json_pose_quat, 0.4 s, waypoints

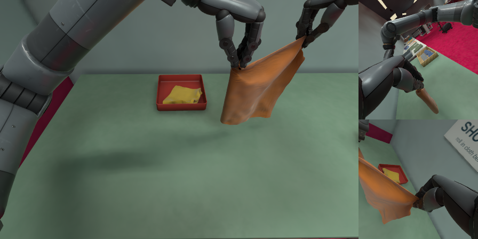R 566 -321 347, 10 -1 -99, 83 55 8, 0, tips 16 40 124, 24 51 125, 6 49 126, -13 48 121. L 443 -122 361, -3 -25 -97, 4 97 -25, 0, tips 16 -39 125, 24 -52 125, 6 -50 126, -13 -48 121. Base. Head 0 49. Camera 128 0 534, 66 0 -75, 0 -100 0
{"right": {"position": [0.566, -0.321, 0.347], "rotation": [0.046, 0.471, 0.880, 0.019], "gripper": 0.000, "thumb": [0.016, 0.040, 0.124], "index": [0.024, 0.051, 0.125], "middle": [0.006, 0.049, 0.126], "ring": [-0.013, 0.048, 0.121]}, "left": {"position": [0.443, -0.122, 0.361], "rotation": [0.012, -0.024, -0.991, 0.128], "gripper": 0.000, "thumb": [0.016, -0.039, 0.125], "index": [0.024, -0.052, 0.125], "middle": [0.006, -0.050, 0.126], "ring": [-0.013, -0.048, 0.121]}, "base": [0.000, 0.000, 0.000], "head": [-0.001, 0.849]}

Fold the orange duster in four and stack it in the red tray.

{"right": {"position": [0.561, -0.359, 0.340], "rotation": [0.076, 0.433, 0.898, 0.013], "thumb": [0.019, 0.062, 0.116], "index": [0.023, 0.037, 0.119], "middle": [0.006, 0.041, 0.121]}, "left": {"position": [0.416, -0.173, 0.348], "rotation": [0.009, 0.008, -0.994, 0.111], "thumb": [0.019, -0.061, 0.116], "index": [0.023, -0.041, 0.121], "middle": [0.006, -0.042, 0.122]}}
